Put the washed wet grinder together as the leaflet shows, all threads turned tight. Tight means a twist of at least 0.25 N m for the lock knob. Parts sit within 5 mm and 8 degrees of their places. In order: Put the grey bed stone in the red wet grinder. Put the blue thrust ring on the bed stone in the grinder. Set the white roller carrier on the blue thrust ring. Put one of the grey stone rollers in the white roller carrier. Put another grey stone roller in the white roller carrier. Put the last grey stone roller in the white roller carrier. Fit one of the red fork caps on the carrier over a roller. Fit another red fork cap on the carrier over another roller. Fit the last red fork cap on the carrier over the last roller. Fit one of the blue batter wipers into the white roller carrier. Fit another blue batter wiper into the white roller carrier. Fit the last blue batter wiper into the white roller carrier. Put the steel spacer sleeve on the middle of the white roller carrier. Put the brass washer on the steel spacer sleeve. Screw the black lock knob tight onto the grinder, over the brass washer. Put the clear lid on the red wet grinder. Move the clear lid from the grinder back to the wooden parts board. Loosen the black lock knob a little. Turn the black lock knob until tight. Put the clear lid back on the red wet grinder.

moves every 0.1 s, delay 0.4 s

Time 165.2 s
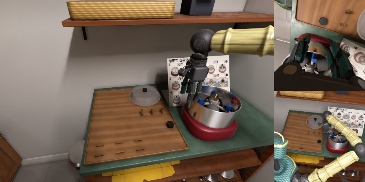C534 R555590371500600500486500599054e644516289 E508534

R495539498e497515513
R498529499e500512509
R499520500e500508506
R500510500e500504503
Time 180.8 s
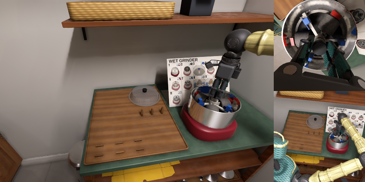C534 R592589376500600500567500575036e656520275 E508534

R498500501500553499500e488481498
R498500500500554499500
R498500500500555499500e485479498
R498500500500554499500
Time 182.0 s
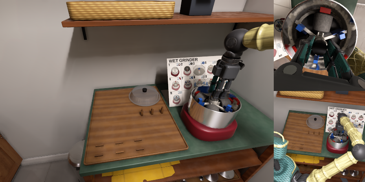C534 R592589376500600500498500400036e638494271 E508534

R499499499500515500500
R499499499500505500500
hold
hold
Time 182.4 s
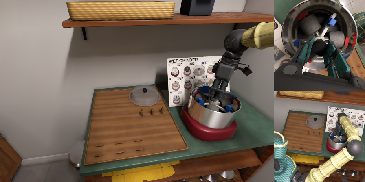C534 R592589376500600500432500426036e629485271 E508534

R498499500499500500511
hold
hold
R500500499
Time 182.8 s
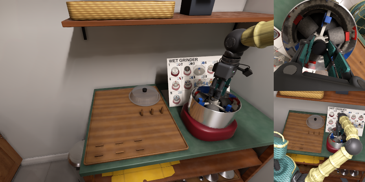C534 R592589376500600501419500441036e626483271 E508534

R501500499500495500500
R500500500500488500500e510507500
R499500500500475500500
R500501500500458500500e523520501
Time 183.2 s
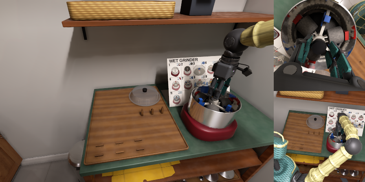C534 R592589376500600500419500441047e626483271 E508534

R500501500500449500500e528526501
R500500500500446500500
R499500500500446500500e523525502
R498499500500446500500
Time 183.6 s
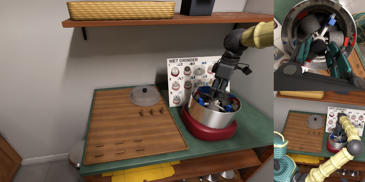C534 R592589376500600500439500420047e630486271 E508534

R500500500499446500500e519524503
R500500500499446500500
R500501500500446500500e516522503
R499500500500446500500
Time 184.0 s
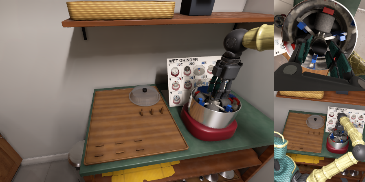C534 R592589376500600500517500402047e641497271 E508534

R499500500499447500500e512519503
R499499500499448500500
R499500500500448500500e511518503
R499500500500448501500
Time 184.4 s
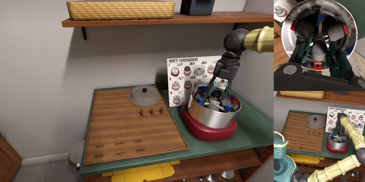C534 R592589376500600500584500447047e648507272 E508534

R500501500500449500500e508516503
R499500500500449500500
R499499500499449500500e506514503
R499499500500449500500
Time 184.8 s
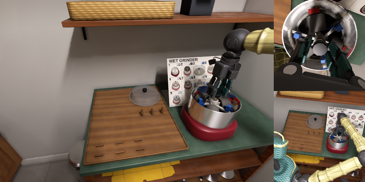C534 R592589376500600500597500524048e653515274 E508534

R499500500500448500500e506513502
R499500499500448500500
R500500500500449500500e505512503
R500500500500449500500
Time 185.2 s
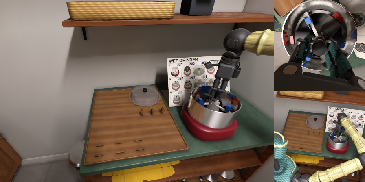C534 R592589376500600500552500585047e656521275 E508534

R499500500500448500500e504512503
R499500500500448500500
R499500500500449500500e503510503
R499500500500452500500
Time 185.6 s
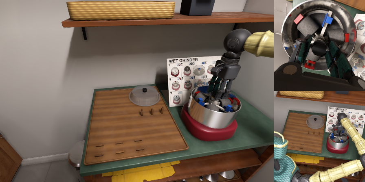C534 R592589376500600500476500597047e659527276 E508534

R500500500500455500500e502509503
R500499500500462500500
R500500500500471500500
R499499500500483500500
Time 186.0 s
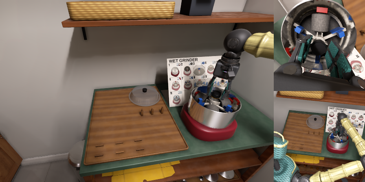C534 R592589376500600500414500551047e660531277 E508534

R499500499500493499500
hold
hold
R499499500500501500460
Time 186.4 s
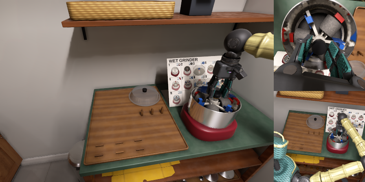C534 R592589376500600500400500505047e661534277 E508534

R499499500500501500460
R499500500500500500460
R498500500500500501490
R498500500500501501490
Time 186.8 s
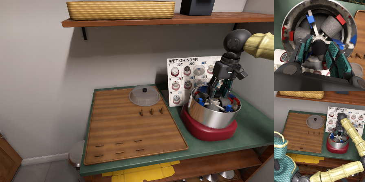C534 R592589376500600500400500499047e661534278 E508534

R498500500500507500490e500503502
R498500500500515500500
R498500500500529501500
R498500500500543500500
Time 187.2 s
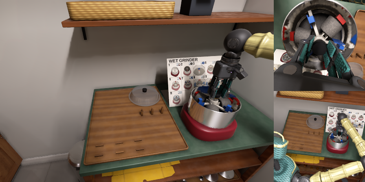C534 R592589376500600500400500500037e661534278 E508534

R498500500500550500500e498492498
R498500500501552500500
R498500500501552500500e497491498
R498500500501552500500
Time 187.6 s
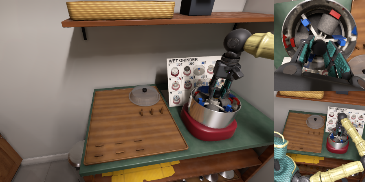C534 R592589376500600500405500532037e661533278 E508534

R498500500501552500500e496489497
R498500500501553500500
R498500500501552500500e496490497
R498500500501552500500
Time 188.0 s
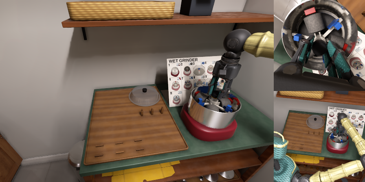C534 R592589376500600500456500590037e660529277 E508534

R498500500501552500500e495488498
R498500500501552499500
R498500500501552499500e493487498
R498500500501552499500
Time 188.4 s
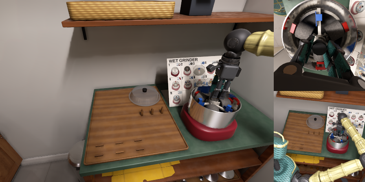C534 R592589376500600499533501594037e658524276 E508534

R498500500500552499500e492485498
R498500500500552499500
R498500500500551499500e490483498
R498500500500551499500
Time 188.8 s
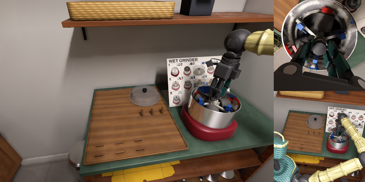C534 R592589376499600500590501543037e655518274 E508534

R498500500500552499500e487482499
R498500500500553499500
R498500500500553499500e485479499
R498500500500554499500
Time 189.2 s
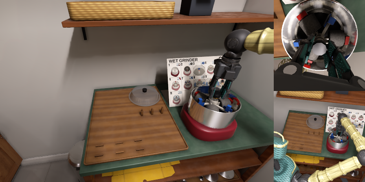C534 R592589376499600500594501466037e652512273 E508534

R498500500500554500500e481478499
R498500500500554500500e481479499
R499500500500554500500
R499500500500550500500e477477499
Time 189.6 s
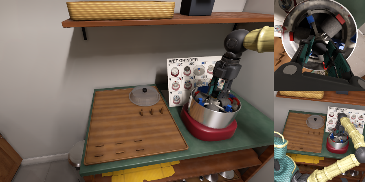C534 R592589376500600501549501413037e646503272 E508534

R498500500500545500500
R498499500500537500500e481483500
R498499500500529500500
R499499500500517500500
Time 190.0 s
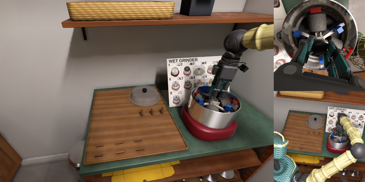C534 R592589376500600500460500408037e637493271 E508534

hold
hold
R499499500500499500511
hold
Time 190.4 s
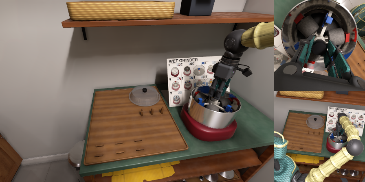C534 R592589376500600500420500440037e629486271 E508534

hold
hold
hold
R499500500500493500500
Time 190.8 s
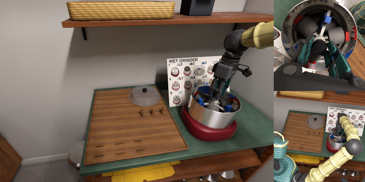C534 R592589376500600500419500441047e628485271 E508534

R499500499500483500500e511510501
R500501499499468500500e520518501
R500501500499454500500e525524502
R500500501500448500500
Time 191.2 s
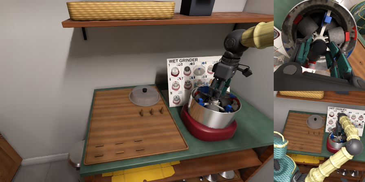C534 R592589376500600500420500440048e628485271 E508534

R499500500500446500500e523524502
R498499499500446500500e523525502
R500501500500446500500
R500501500500446500500e517523503
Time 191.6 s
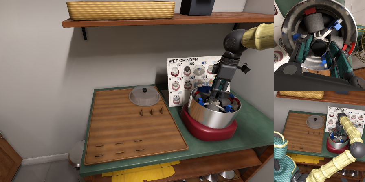C534 R592589376500600500464500407048e635492271 E508534

R499500500499446500500
R499500500499447500500e514521503
R499500500500448500500
R500500500500448500500e511518502
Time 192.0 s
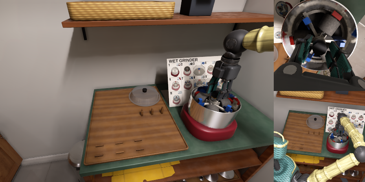C534 R592590376500600500545500411048e644502272 E508534

R499499500500449500500
R499500500499449500500e509516503
R499500500499448500500
R500500500500448500500e508515503
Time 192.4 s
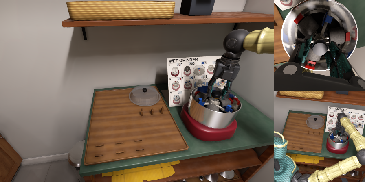C534 R592589376500600500596500471048e651510273 E508534

R499500500500449500500
R500500500500449500500e507515503
R499500500500449500500
R499500499500448500500e505513502
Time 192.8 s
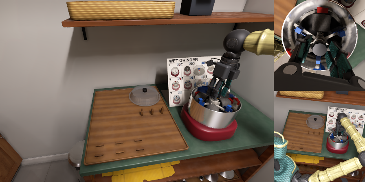C534 R592589376500600500588500548048e654517274 E508534

R499499500500448500500
R500500500499449500500e505512503
R500500500499449500500
R499501500500448500500e504512503
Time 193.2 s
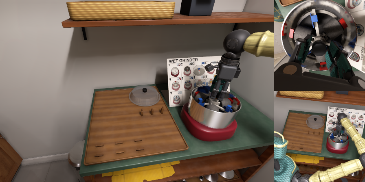C534 R592589376500600500528500596048e657524276 E508534

R499499500500448500500
R499500500500449500500e503510502
R499500500500453500500
R500500500500458500500e503509502
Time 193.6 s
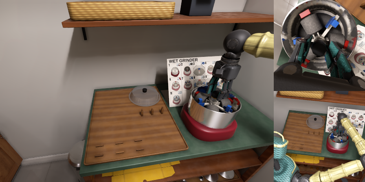C534 R592590376500600500452500588048e659529277 E508534

R500499500500465500500
R500500500500474500500
R499500499500486500500
hold
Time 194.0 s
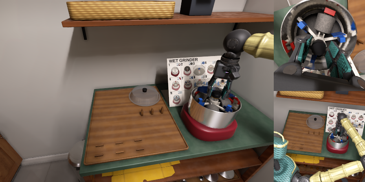C534 R592589376500600500405500532048e661533278 E508534

hold
hold
R499500500500500500460
R499500500500500500460
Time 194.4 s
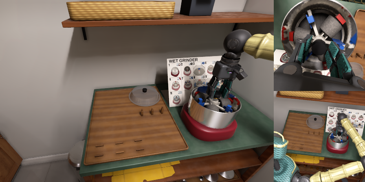C534 R592589376500600500400500500048e662535278 E508534

R499500500500500500460
R498500500500500500462
R498500500500502500500
R498500500500509500500
R498500500500519500500e499499500
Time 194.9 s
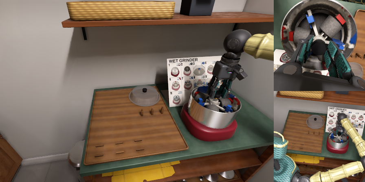C534 R592589376500600500400500500042e662535278 E508534

R498500500500533500500
R498500500500546500500e498493499
R498500500500551500500
R498500500500552500500e497491498
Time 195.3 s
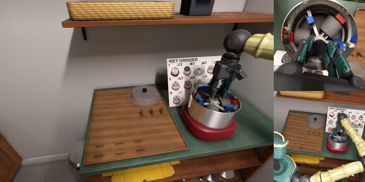C534 R592589376500600500400500506037e661534278 E508534

R498500500500553500500
R498500500501553500500e497490497
R498500500501552500500
R498500500501552500500e496489498
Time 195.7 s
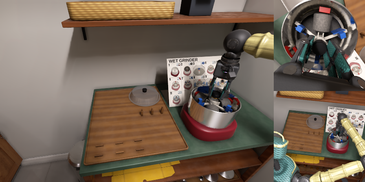C534 R592590376500600500422500563037e660531277 E508534

R498500500501553500500
R498500500501552500500e495489497
R498500500501552500500
R498500500501552500500e495488497
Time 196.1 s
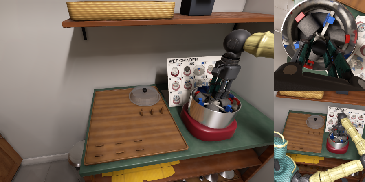C534 R592590376500600500490500599037e659527276 E508534

R498500500501552500500
R498500500501552500500e493486497
R498500500501552499500
R498500500501552499500e492485498
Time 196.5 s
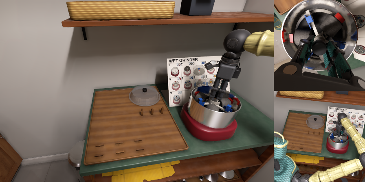C534 R592589376500600499564500577037e656521275 E508534

R498500500500552499500
R498500500500552499500e489483498
R498500500500553499500
R498500500500553499500e486480498
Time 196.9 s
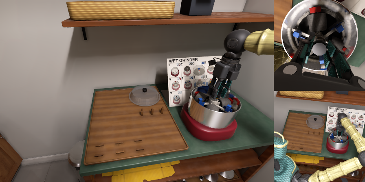C534 R592589376500600500600500509037e653515274 E508534

R498499500500554499500
R498499500500554499500e483478498
R498499500500554499500
R498499500500554500500e480477499
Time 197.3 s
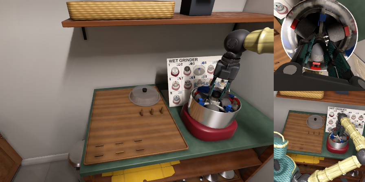C534 R592589376500600500576500435037e649508273 E508534

R498499500500553500500e479477499
R498499500500549499500e478478499
R498499500500543499500
R498499500500535500500e481483500
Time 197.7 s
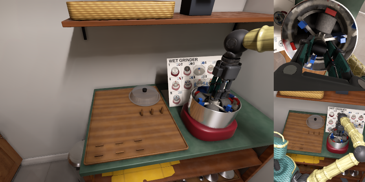C534 R592589376500600500504500400037e642499272 E508534

R499499500500525500500
R499499500500513500500
hold
hold
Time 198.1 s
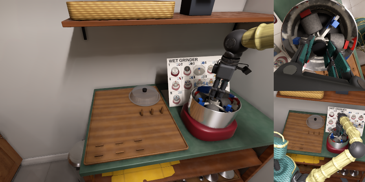C534 R592589376500600500435500424037e633489271 E508534

R499500500500500500500
hold
hold
hold
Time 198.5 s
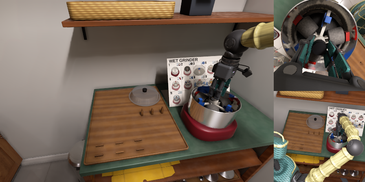C534 R592590376500600500419500441037e629486271 E508534

hold
hold
hold
hold
R499500500500500500511
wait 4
R500499500500493500500
